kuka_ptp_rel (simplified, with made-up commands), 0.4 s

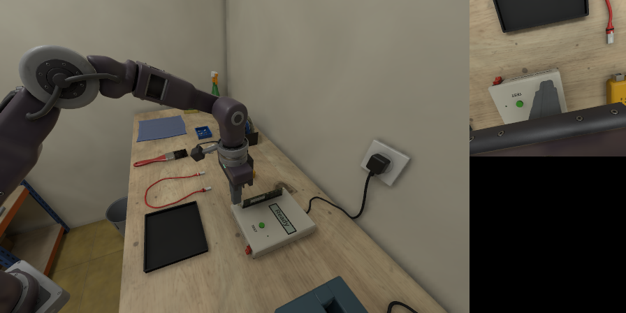R joints 26 45 -8 73 5 59 10, 512 -290 93, 4 -3 -100, 69 72 0, 0. Camera 190 -425 501, 74 32 -60, 40 -92 0

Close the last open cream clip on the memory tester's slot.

PTP_REL {A1 0.49, A2 2.21, A3 0.41, A4 -0.95, A5 0.18, A6 -0.60, A7 -0.31}
GRIP(0.1)
